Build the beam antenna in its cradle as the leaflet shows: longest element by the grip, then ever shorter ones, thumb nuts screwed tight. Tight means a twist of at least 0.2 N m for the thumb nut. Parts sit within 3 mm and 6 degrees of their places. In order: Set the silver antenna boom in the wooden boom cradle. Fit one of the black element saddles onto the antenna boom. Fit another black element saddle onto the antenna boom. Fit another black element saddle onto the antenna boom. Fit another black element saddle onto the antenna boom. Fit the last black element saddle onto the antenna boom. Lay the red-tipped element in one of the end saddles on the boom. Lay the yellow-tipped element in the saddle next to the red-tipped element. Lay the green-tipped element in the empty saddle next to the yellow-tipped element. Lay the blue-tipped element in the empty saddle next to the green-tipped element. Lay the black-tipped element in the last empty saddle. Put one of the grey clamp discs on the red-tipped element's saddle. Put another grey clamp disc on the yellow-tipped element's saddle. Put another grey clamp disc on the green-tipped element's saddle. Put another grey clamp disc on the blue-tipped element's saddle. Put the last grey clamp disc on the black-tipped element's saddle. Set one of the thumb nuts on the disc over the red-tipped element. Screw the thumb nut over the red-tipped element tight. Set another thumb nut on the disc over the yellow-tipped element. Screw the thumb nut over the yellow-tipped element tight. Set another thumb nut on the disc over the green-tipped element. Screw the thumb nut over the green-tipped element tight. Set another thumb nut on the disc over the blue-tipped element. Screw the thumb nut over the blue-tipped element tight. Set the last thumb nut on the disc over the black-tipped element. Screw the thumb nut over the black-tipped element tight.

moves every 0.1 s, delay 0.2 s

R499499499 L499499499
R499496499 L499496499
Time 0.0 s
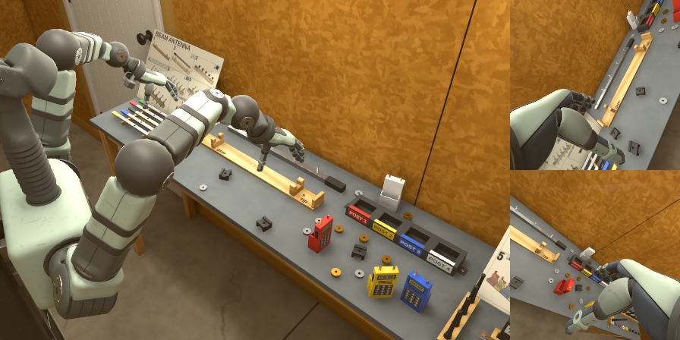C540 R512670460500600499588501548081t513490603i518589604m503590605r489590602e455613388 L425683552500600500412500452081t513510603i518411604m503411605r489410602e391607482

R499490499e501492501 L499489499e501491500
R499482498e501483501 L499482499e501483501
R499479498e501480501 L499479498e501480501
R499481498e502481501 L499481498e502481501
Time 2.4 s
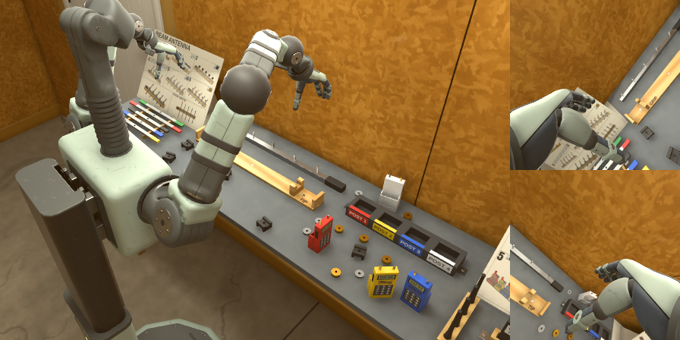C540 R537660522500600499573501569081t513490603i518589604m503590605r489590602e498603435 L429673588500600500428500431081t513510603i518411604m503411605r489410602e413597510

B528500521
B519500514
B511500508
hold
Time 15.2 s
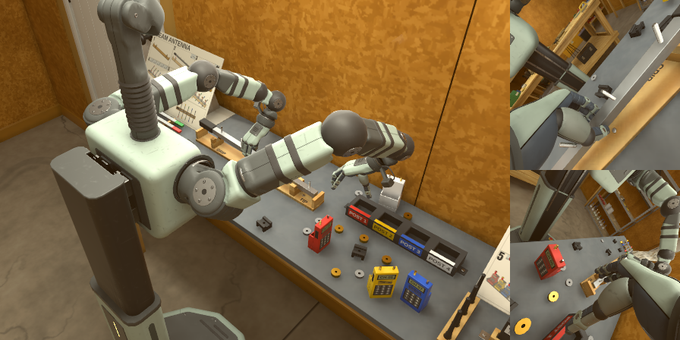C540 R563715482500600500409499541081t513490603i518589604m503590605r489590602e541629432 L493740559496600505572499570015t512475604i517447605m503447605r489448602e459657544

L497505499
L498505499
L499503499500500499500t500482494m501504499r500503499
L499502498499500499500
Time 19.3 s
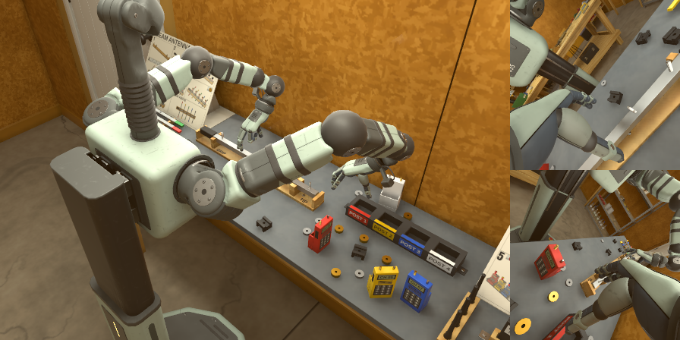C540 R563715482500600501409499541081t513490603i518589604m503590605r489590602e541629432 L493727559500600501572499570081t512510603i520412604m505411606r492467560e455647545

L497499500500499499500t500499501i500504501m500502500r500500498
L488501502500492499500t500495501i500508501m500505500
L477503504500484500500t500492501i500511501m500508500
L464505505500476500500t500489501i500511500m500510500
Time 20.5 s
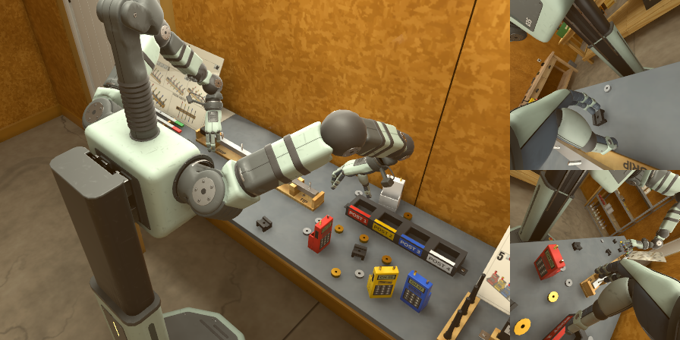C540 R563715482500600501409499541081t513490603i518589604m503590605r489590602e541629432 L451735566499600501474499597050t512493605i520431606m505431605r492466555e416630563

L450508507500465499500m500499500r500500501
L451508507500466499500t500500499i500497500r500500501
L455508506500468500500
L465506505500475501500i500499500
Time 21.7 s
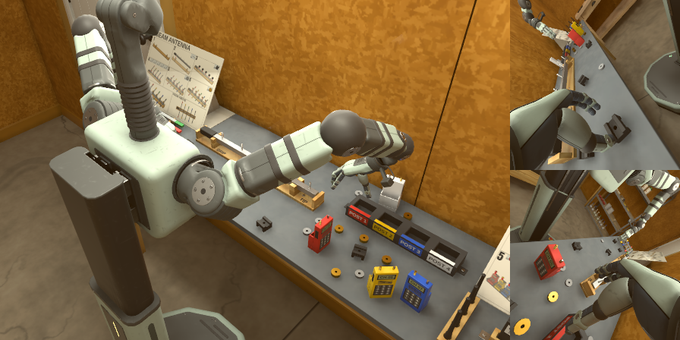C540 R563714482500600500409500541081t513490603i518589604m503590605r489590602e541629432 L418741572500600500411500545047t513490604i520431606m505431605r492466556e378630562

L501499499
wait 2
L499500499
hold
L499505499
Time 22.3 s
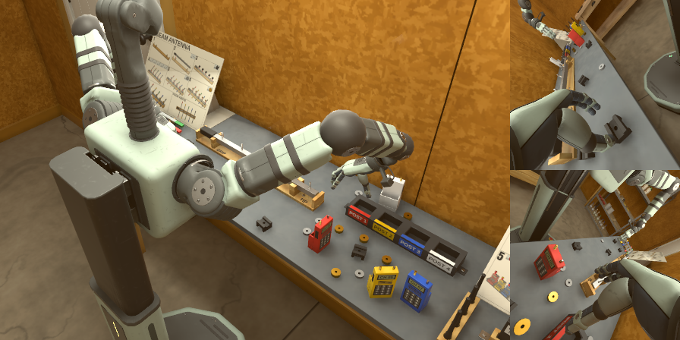C540 R563714482500600500409500541081t513490603i518589604m503590605r489590602e541629432 L418741572500600500411500546047t513490604i520431606m505431605r492466556e378630562

L499514501
L499520502
L500520501
L500516500
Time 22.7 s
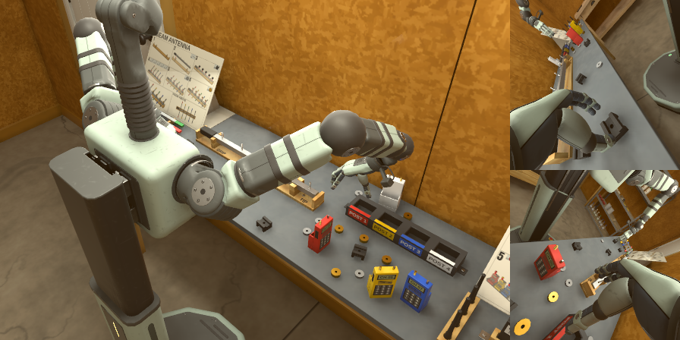C540 R563714482500600500409500541081t513490603i518589604m503590605r489590602e541629432 L418747572500600500411500546047t513490604i520431606m505431605r492466556e379635565

L499511499
L499507498t500496501i500503500m500504500
L500503499t500494501i500505500m500505500e498505501
L500501499m500505500e498502500
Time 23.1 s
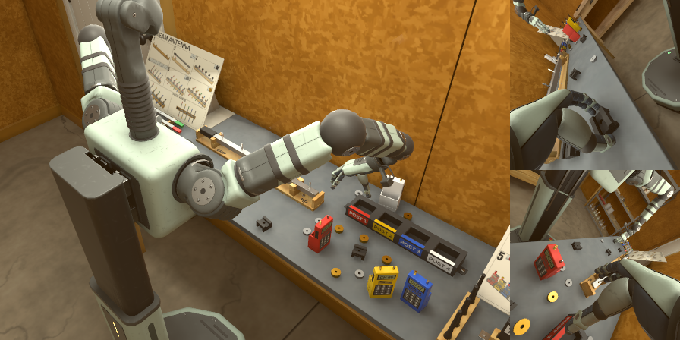C540 R563714482500600500409500541081t513490603i518589604m503590605r489590602e541629432 L418753572500600500411500546045t513490604i520432606m505432605r492466556e379640567

Lt500496500i500505500m500505500e499500500
Lt500499500i500501500m500501500
Lt500490498i499506499m500505499r500500499
Lt501479495i499510498m500509497r500500497
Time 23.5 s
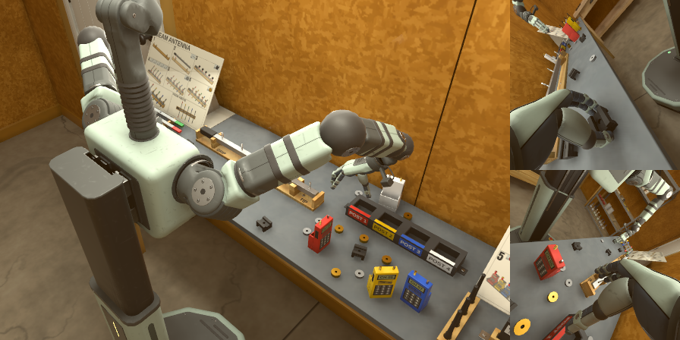C540 R563714482500600500409500541081t513490603i518589604m503590605r489590602e541629432 L418753572500600500411500546035t513485605i520437606m505437605r492466556e378641567

Lt502474492i499513497m499512496
Lt502478494i499511498
L500494500t502482495m499510497r500500498
L502484500500498500500t501484496i499510498r500500498
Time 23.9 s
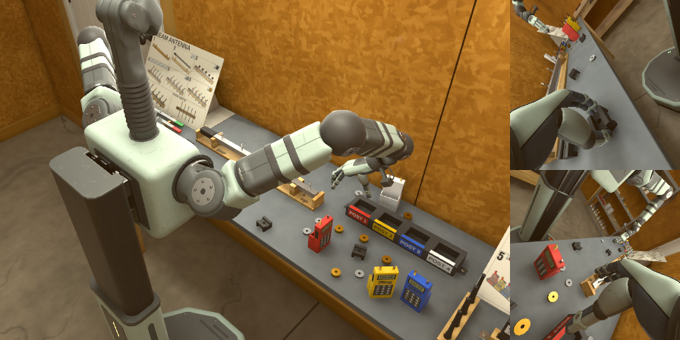C540 R563714482500600500409500541081t513490603i518589604m503590605r489590602e541629432 L418753572500600500411500546031t513482604i520438605m505438605r492466553e378641567

L510477501500492500500t501487497i499508498m500507498r500500498
L522476504500484501500t501489498i500506499m500506499r500500498
L531476506500476501500t501490498m500505499r500500498
L537474508500472500500i500505499r500499498
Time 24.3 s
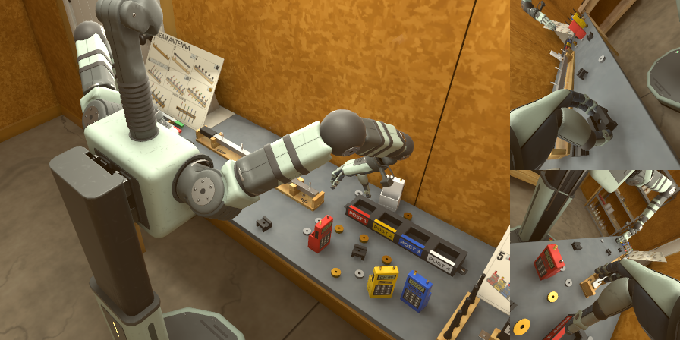C540 R563714482500600500409500541081t513490603i518589604m503590605r489590602e541629432 L425743574499600500404500529032t513483604i520439605m505439605r492466550e377634564

L539473509501471500500t500491498r500499498
L539473509501470500500
L540474508500469500500r500499499
L541477509500468500500t501489498r500499499e530484496
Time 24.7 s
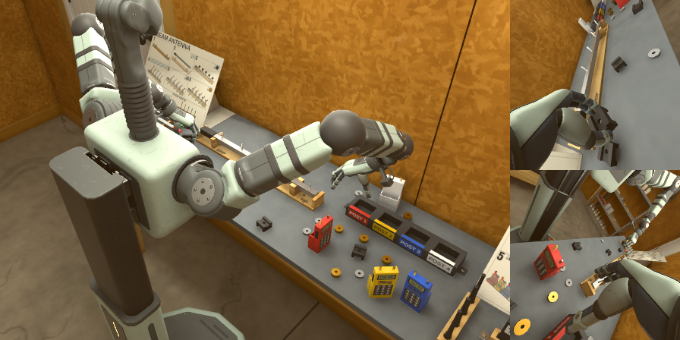C540 R563714482500600500409500541081t513490603i518589604m503590605r489590602e541629432 L443732578499600500401499484032t512483604i520439605m505439605r492465548e380627561

L541483509500467500500t501488498i499506499m500506498
L541489510500467500500t501487498r500499499
L536495508500472499500
L527498505501480499500
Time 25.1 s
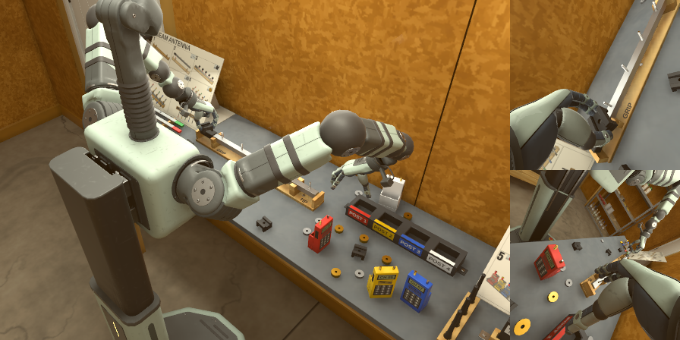C540 R563715482500600500409500541081t513490603i518589604m503590605r489590602e541629432 L461725583499600500420499439032t512483604i520439605m505439605r491464547e399620558

L514499503501488499500t501488498
L504499501500494499500
Lt501489498i500505499m500505499
hold
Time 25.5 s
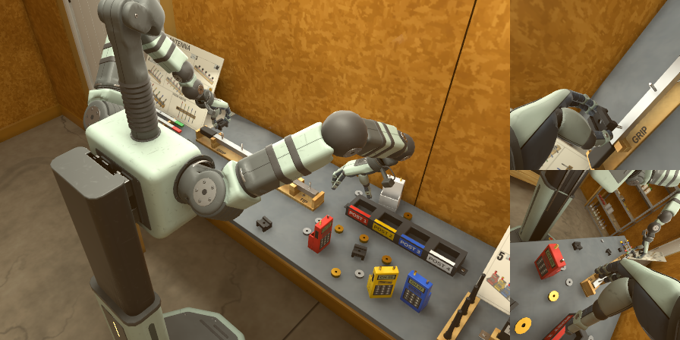C540 R563715482500600500409499541081t513490603i518589604m503590605r489590602e541629432 L467725584500600500431500428032t512483605i520439605m505439605r491464547e411619556

Lt501490498
hold
hold
hold
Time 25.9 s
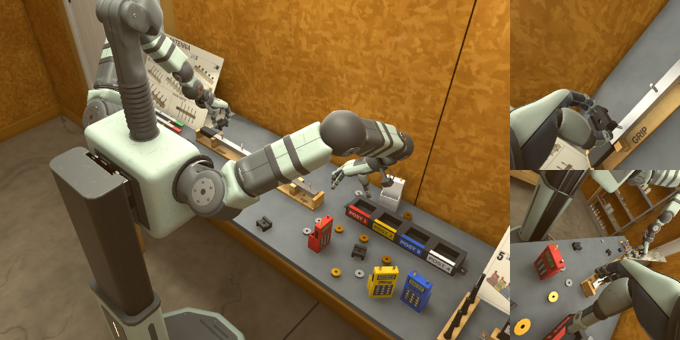C540 R563715482500600500409500541081t513490603i518589604m503590605r489590602e541629432 L467725584500600500431500427032t513483604i520439605m505439605r491464547e411619556

hold
L499503500501500501500
L499508501502499501500
L500512501
L500513500
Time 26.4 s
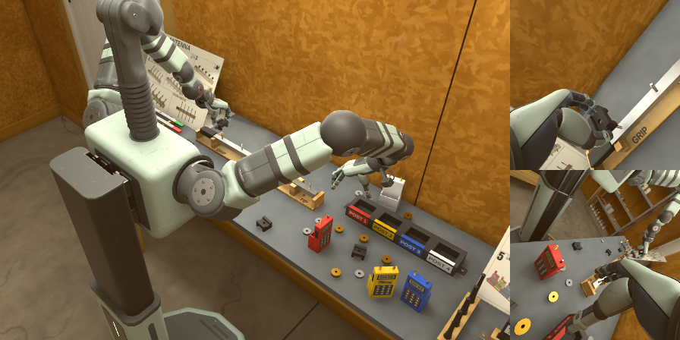C540 R563714482500600500409500541081t513490603i518589604m503590605r489590602e541629432 L467727584499600501431500427032t513483604i520439605m505439605r491464547e413620556

L499512499
L498509499
L498507499
L499507500
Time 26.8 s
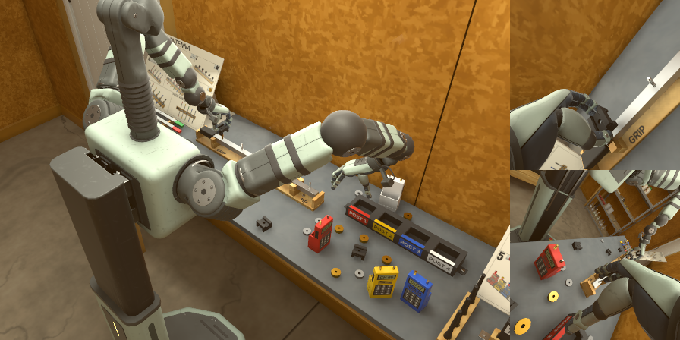C540 R563715482500600500409500541081t513490603i518589604m503590605r489590602e541629432 L467733584499600502432500427032t513483604i520439605m505439605r491464547e415623559

L499509500
L499511499
L499511499
L498511500
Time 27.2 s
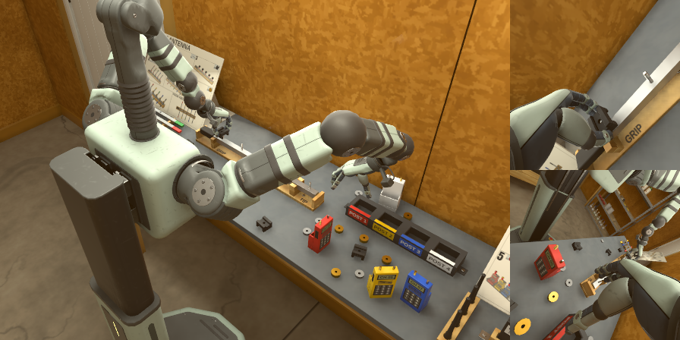C540 R563715482500600500409500541081t513490603i518589604m503590605r489590602e541629432 L467736584499600502432501427032t513483604i520439605m505439605r491464547e417627560

L498509500
L499508499
hold
hold
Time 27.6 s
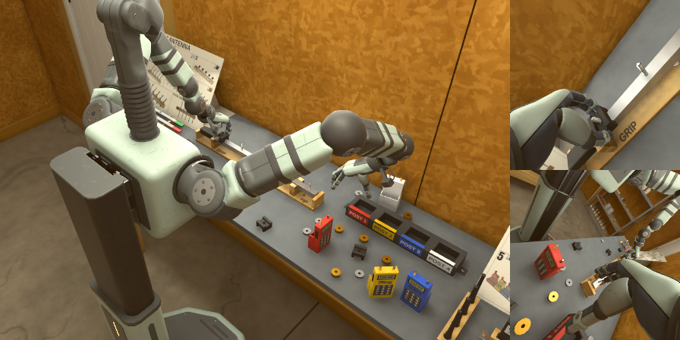C540 R563715482500600500409500541081t513490603i518589604m503590605r489590602e541629432 L467741584499600502432501427032t513483604i520439605m505439605r491464547e419630562

hold
hold
Lt501494499i500502499m500503499
L499499500t500499500i500501500m500501500
Lt500501500i500499500m500499500
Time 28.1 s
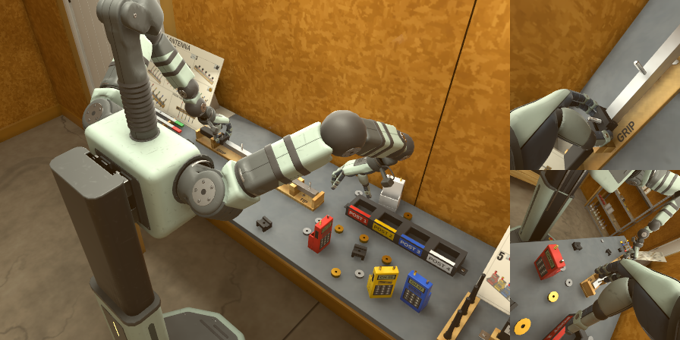C540 R563715482500600500409499541081t513490603i518589604m503590605r489590602e541629432 L467742584499600502432501427032t513483604i520439605m505439605r491464547e419630562

Lm500499500
Lt500501500i500499500m500499500
L499497500t500501500i500499500m500498500
L499487499t500505500i500495500m500495500
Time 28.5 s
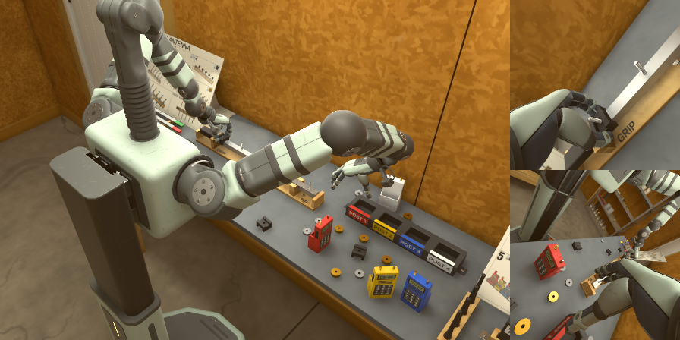C540 R563715482500600500409499541081t513490603i518589604m503590605r489590602e541629432 L467741584499600502432501427036t513485605i520437605m505437605r491464547e419630562

L498478499500499500500t500505500i500494500m500494500r500501504
L494475500500495500500
L488477501500488500500r500501504
L480486503500476500500r500501504
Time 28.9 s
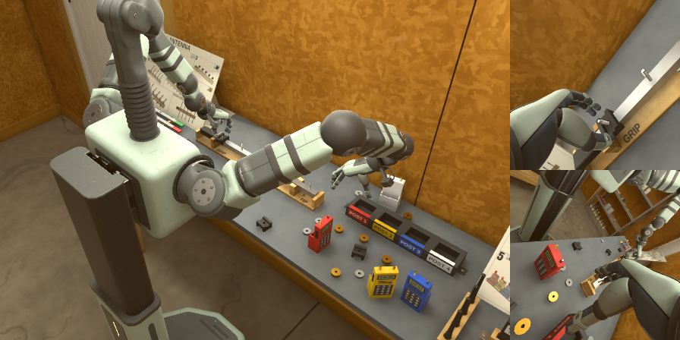C540 R563715482500600500409499541081t513490603i518589604m503590605r489590602e541629432 L466734584499600502434501425045t513490605i520432605m505432605r492464549e416624559

L472495506500465500500r500501504
L469501506500461500500r500501504
L469504506500461500500
L467508506500460500500
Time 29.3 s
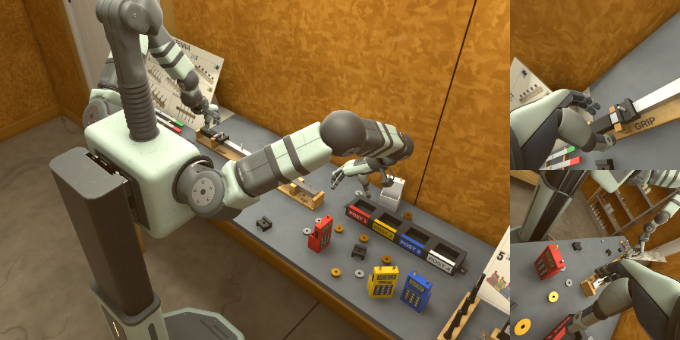C540 R563715482500600500409499541081t513490603i518589604m503590605r489590602e541629432 L454731587499600500483500401047t513491605i520431605m505431605r492466555e422620554

L467511506500460500500e517515505
L468514506501461500500e513520509
L469516506501463500500
L474514505500469500500
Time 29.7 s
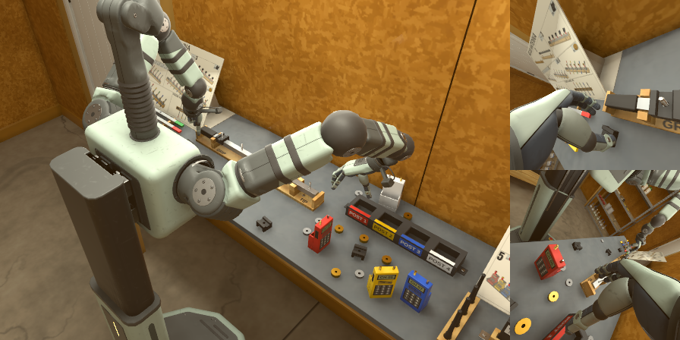C540 R563715482500600501409500541081t513490603i518589604m503590605r489590602e541629432 L440736590499600500542500409047t513491605i520431605m505431605r492466555e429625555

L481510503500477500500
L489505501500488500500
hold
hold
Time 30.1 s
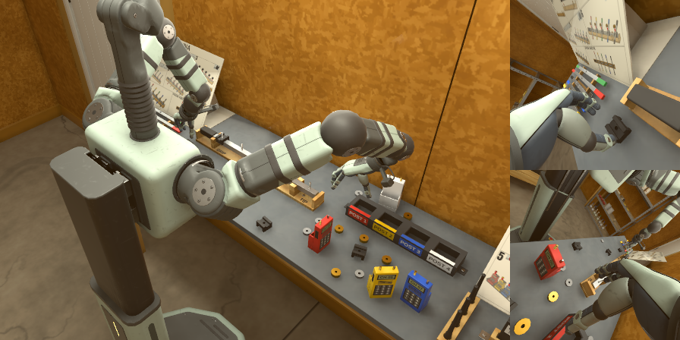C540 R563715482500600500409500541081t513490603i518589604m503590605r489590602e541629432 L433740591500600500566500425047t513491605i520431605m505431605r492466555e429631558

L499500500501500500500
L499500500
hold
L499501499
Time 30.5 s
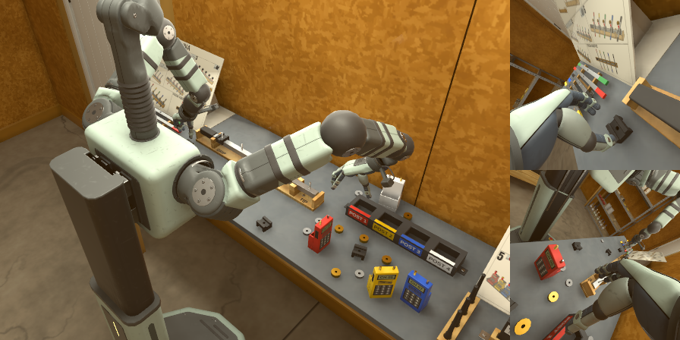C540 R563715482500600500409499541081t513490603i518589604m503590605r489590602e541629432 L433740591499600501566501425047t513491605i520431605m505431605r492466555e430631558

L498511498499500500500
L498521498499499499500
L498523499
L498520499
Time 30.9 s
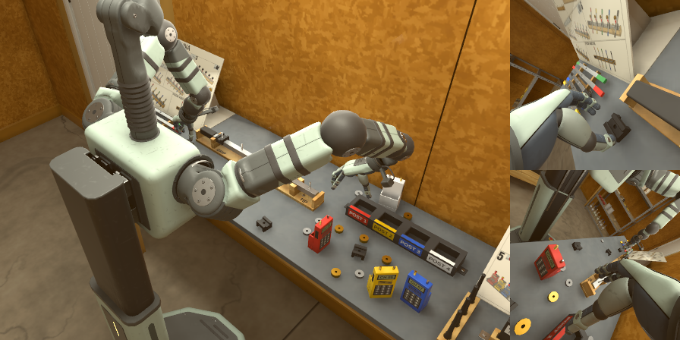C540 R563715482500600501409499541081t513490603i518589604m503590605r489590602e541629432 L433745591500600500566500425047t513491605i520431605m505431605r492466555e431635560

L499515499500500500500
L499511499t500498500i500502500m500502500
L499506499t500495500i500505500m500505500
L499502500m500505500
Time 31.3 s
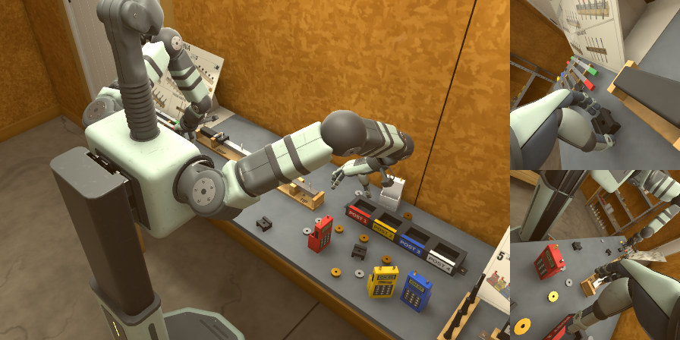C540 R563715482500600500409500541081t513490603i518589604m503590605r489590602e541629432 L433752591500600499567500425046t513490605i520432605m505431605r492466555e434641561

L499501500t500495500i500505500m500505500
Lt500496500i500505500m500505500
Lt500496500
Lt500492499i499503500m500504499
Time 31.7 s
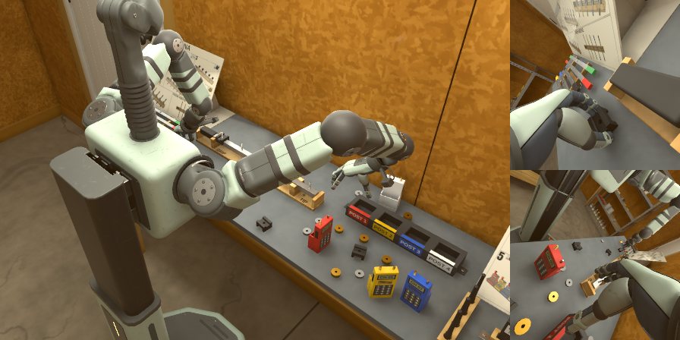C540 R563715482500600500409499541081t513490603i518589604m503590605r489590602e541629432 L433753591500600500567500425035t513485605i520438605m505438606r492466555e434642561

Lt501481495i499507498m500508497r500500498
Lt502476493i499510498m499511496
L499498499t502482495i499508498m499508497r500500497
L500489498500501500500t501484496i499510498m499510497
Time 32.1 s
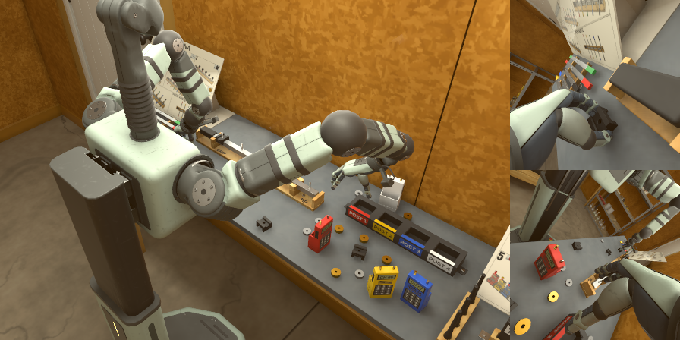C540 R563715482500600500409499541081t513490603i518589604m503590605r489590602e541629432 L433753591500600500566500425031t513482604i520439605m505439605r492466554e434642561

L502480496500504500500t501486497i499509498m500509497r500500498
L509475489500512500500t500487498m500508498r500500498
L517472482500520500500t500488498i500507499m500507498r500500498
L523469477500525500500t500488498i500506499r500500498
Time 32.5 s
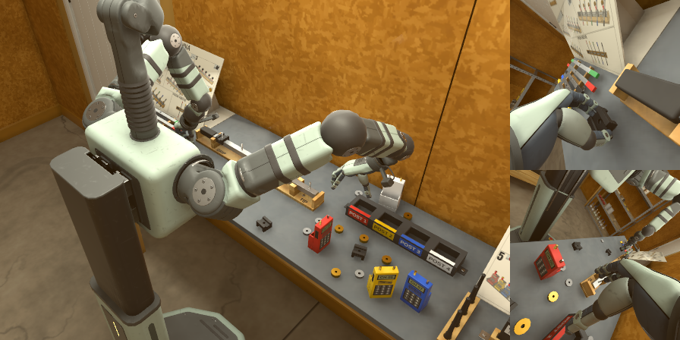C540 R563715482500600500409500541081t513490603i518589604m503590605r489590602e541629432 L435746588500600500560500420031t513483604i520439605m505439605r492466551e433635559

L526469475500528499500t501489498i500505500m500505499r500500498
L528469474500530499500i499504499r500499498
L529471475499530500500t501490498m500504499r500499498
L534477480499531500500t500492499
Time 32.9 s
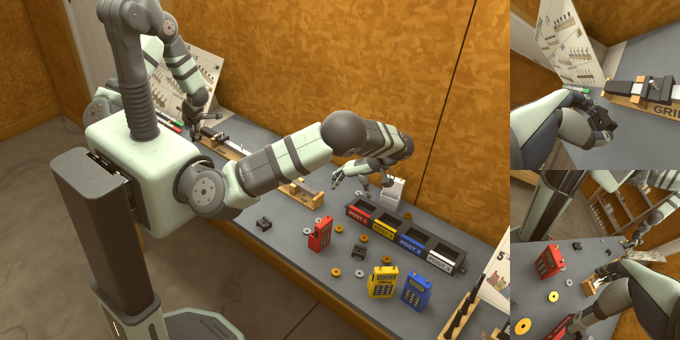C540 R563715482500600500409499541081t513490603i518589604m503590605r489590602e541629432 L447732578500600500521500402032t513484605i520439605m505439605r492466549e432621549

L540485484500532499500r500499499e491490495
L544492489500532499500t500490499m500505499e494499503
L546498493499531500500t501489498
L545500495499530500500
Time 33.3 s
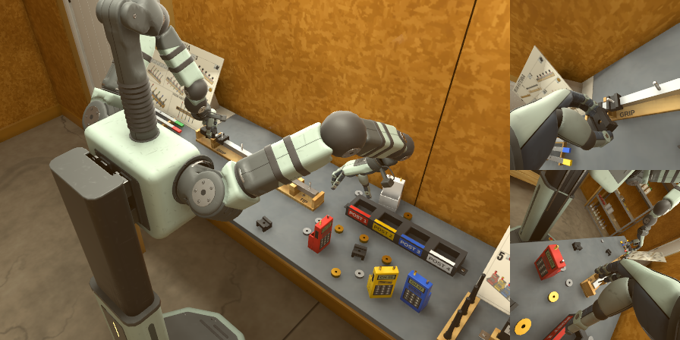C540 R563715481500600500409499541081t513490603i518589604m503590605r489590602e541629432 L465725570500600500473500404032t512484605i520439605m505439605r492464547e429615545

L542500495500527499500t501490498
L532499495500521499500t501491499i500504500
L521499496500515499500
L510499498500508499500
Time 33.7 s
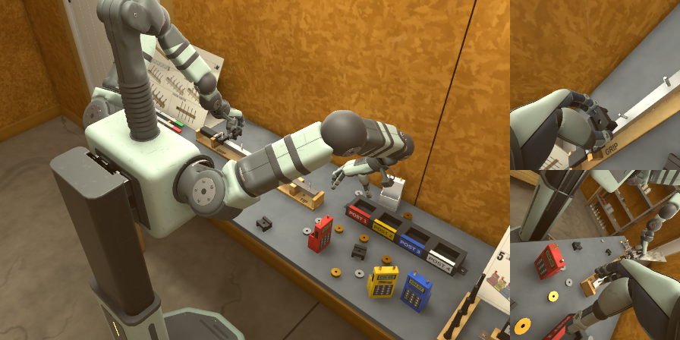C540 R563715482500600500409499541081t513490603i518589604m503590605r489590602e541629432 L483725568499600499437499422032t513483605i520439605m505439606r492464547e429618548

Lt500492498
Lt500494499i500503500m500503499
Lt500495499r500500501
Lr500501502
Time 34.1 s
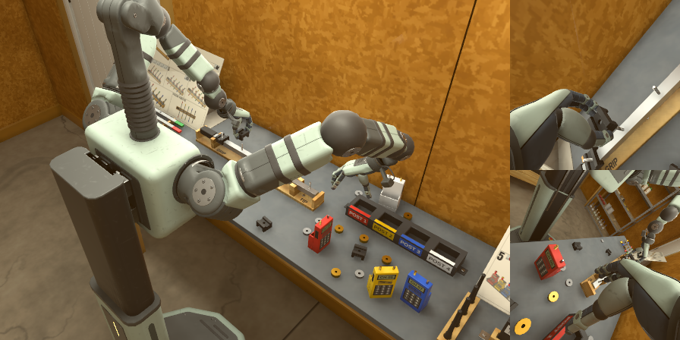C540 R563715482500600501409499541081t513490603i518589604m503590605r489590602e541629432 L486725567500600500432500427032t513484605i520439606m505439606r492464547e429619549

hold
L498502500500500499500i500502499r500501502
L497505499500501498500
L497509499
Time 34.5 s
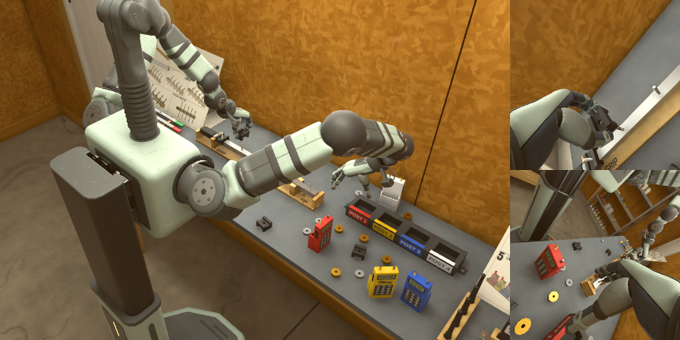C540 R563715482500600501409499541081t513490603i518589604m503590605r489590602e541629432 L486725567501600499432500427033t513484605i520439606m505439605r492465550e429619550

L497513500500500499500t500492499i499503499
L498514500t500490498i499505499m500505498r500499499
L499512499t501489498r500499498
L499509499t501489498
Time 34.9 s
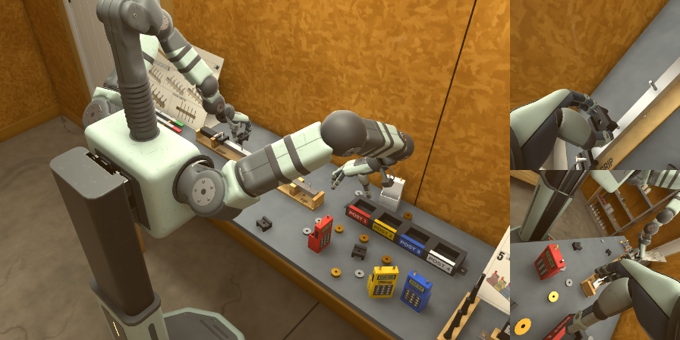C540 R563715482500600500409499541081t513490603i518589604m503590605r489590602e541629432 L485730567502600499431501427032t512484605i520439605m505439605r492465550e430623552

L499507500t501488498i500505499m500506499r500499498
L498508500i500506499
L498510500
L499512500m499506498
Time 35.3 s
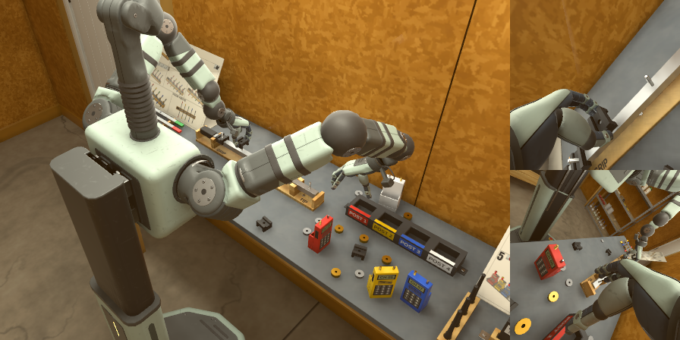C540 R563715482500600501409499541081t513490603i518589604m503590605r489590602e541629432 L485735567502600499431501427032t513484604i520439605m506439606r492464547e432626553

L499512499
L499510500t501490498i499504499m499505498
L498509500
L498506499
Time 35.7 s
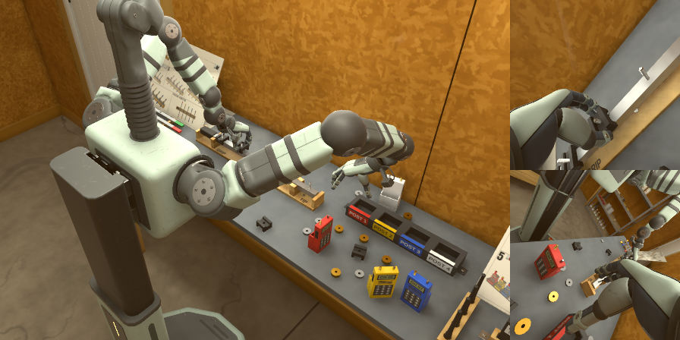C540 R563715482500600500409499541081t513490603i518589604m503590605r489590602e541629432 L486740567502600499432501427032t513484604i520439605m505439605r492464547e435630554

Li500505499m500505499
L499500500t501488498i500506499m500506499
hold
Li499506499
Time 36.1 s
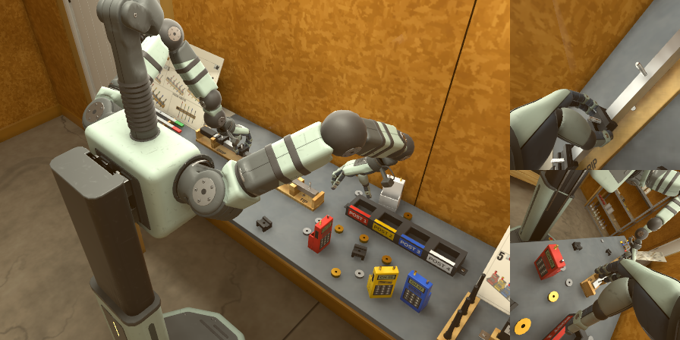C540 R563715482500600501409499541081t513490603i518589604m503590605r489590602e541629432 L486742567502600499431501427032t513483604i520439605m505439605r492464547e436631555

Lt500494499i499503500m500503499
L499499500t500500499i500499500m500500499
L499498500t500501500m500499500
Lm500499500
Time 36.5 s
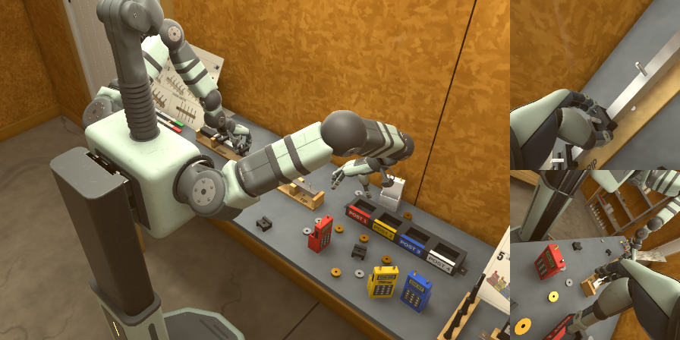C540 R563715482500600501409499541081t513490603i518589604m503590605r489590602e541629432 L486742567502600499431501427034t513485604i520438605m505439605r492464547e436631555

Lt500501500i500499500m500499500
Li500498500m500498500
L498494500t500505500i500495500m500495500
L498483500i500495500m500494500r500501504
